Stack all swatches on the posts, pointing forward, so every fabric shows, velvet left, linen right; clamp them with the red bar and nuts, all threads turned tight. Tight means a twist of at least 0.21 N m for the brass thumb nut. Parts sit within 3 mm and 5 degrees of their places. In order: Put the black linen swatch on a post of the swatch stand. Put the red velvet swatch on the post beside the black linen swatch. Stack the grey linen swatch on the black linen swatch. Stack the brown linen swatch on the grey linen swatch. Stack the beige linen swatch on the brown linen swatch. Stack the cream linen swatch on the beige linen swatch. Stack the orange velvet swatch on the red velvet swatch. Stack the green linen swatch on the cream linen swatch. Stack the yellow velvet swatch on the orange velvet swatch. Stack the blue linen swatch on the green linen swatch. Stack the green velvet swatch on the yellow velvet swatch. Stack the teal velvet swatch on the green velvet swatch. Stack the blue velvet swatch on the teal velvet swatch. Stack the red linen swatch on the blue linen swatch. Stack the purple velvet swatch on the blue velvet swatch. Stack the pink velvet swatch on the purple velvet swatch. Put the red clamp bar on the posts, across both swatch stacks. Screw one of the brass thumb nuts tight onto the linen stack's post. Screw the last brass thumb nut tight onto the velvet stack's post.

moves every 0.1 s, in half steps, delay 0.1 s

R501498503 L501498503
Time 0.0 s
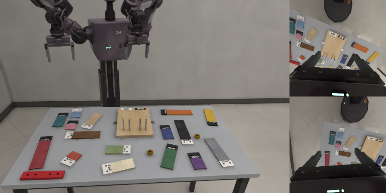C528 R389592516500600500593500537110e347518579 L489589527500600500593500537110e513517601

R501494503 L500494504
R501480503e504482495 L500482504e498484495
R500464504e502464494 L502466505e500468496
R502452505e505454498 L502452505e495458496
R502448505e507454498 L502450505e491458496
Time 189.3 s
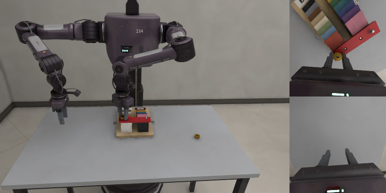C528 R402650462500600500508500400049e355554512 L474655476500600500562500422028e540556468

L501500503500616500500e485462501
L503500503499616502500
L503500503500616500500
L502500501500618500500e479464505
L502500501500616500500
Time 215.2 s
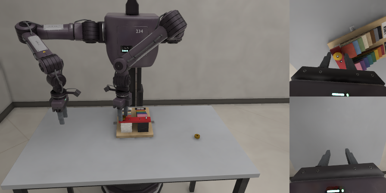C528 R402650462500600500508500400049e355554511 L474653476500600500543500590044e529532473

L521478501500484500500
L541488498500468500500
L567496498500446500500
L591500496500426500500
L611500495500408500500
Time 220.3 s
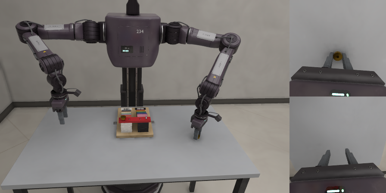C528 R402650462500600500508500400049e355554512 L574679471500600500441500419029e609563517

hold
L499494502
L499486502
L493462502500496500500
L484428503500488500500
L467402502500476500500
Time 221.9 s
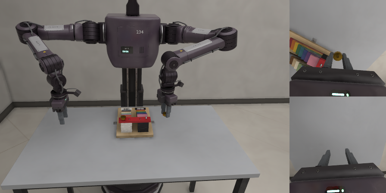C528 R402650461500600500508500400049e355554512 L523646473501600500562499422029e589550488

L407500510499428502500e414494438
L421498506499440502500e432508455
L440500505499454502500e446514469
L464506506500468500500e463512480
L483510504500482500500
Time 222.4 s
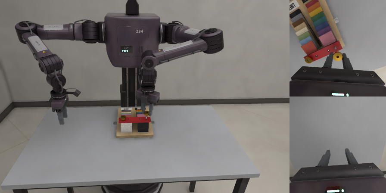C528 R402650462500600500508500400049e355554512 L503647474501600500592499461029e571551476

L495514502
L499512502499498502500
L501510503
L501506503
L501502503
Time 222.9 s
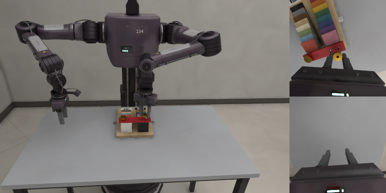C528 R402650462500600500508500400049e355554512 L502650475500600500594500465029e570553475

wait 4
L504498501
hold
L504500501
hold
hold
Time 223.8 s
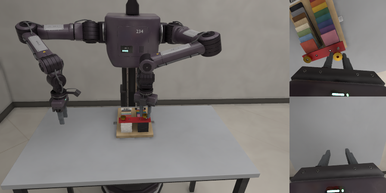C528 R402650462500600500508500400049e355554512 L503651474500600500594500465029e571554475

L502498505
L505498510
L508500518500502500500
L510502523
L508502518
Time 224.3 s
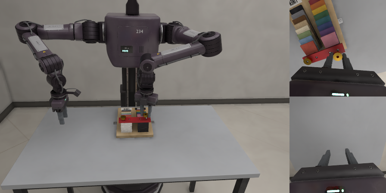C528 R402650462500600500508500400049e355554512 L504651477500600500593500464029e572554476

L507500511
L504502506
L501504503
L501506503
L501508503
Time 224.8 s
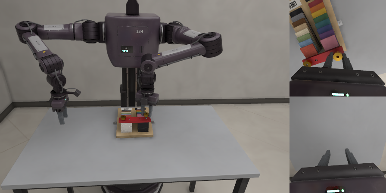C528 R402650462500600500508500400049e355554512 L504652478500600500593500464029e572555476

L503510503
L503510503
L501508503
hold
hold
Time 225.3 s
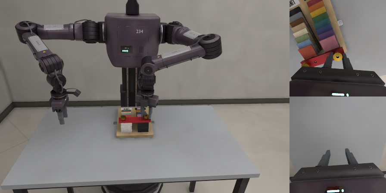C528 R402650462500600500508500400049e355554512 L504654479500600500593500464029e572556476

L502500501500550500500e491488496
L502500501500598500500
L502500501500614500500e487474495
L502500501500618500500
L502500501500618500500
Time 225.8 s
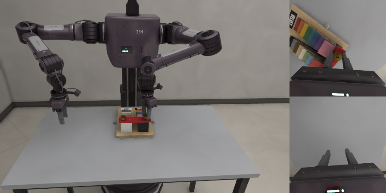C528 R402650462500600500508500400049e355554512 L504654479500600500538500408029e570551475

L502500501500616500500e482472496
L501500503500616500500
L499500502500618500500
L499500502500618500500e480474497
L499500502499616502500
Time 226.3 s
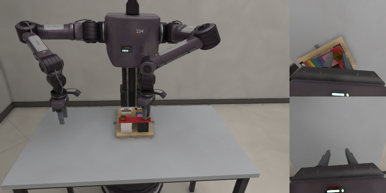C528 R402650462500600500508500400049e355554511 L504654479500600500434501425029e565544474

L499500502499616502500e483470500
L499500504500618500500
L500500504500618500500
L500500504499616502500e482472502
L500500504499616502500e493490502
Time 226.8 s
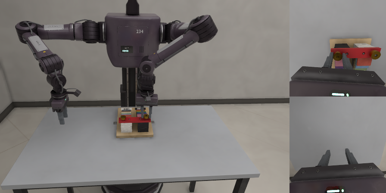C528 R402650461500600500508500400049e355554512 L504654479500600500403500525029e560536474

L500500504502618501500
L500500504502616501500e504506500
L500500504500616500500
L502500505501616503500e506506500
L502500505502618501500
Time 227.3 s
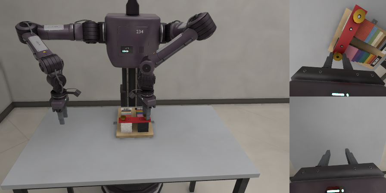C528 R402650461500600500508500400049e355554512 L504654479500600500479500598029e560535474

L503500503500618500500e503504499
L503500503500616500500
L503500503502616501500e506506500
L503500503500618500500
L503500503500616500500
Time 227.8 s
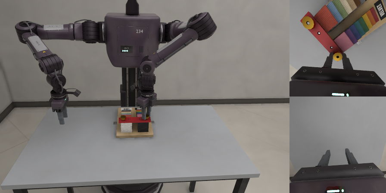C528 R402650462500600500508500400049e355554512 L504655479500600500578500562029e559535474

L503500503500608500500
L503500503500568500500
hold
hold
hold
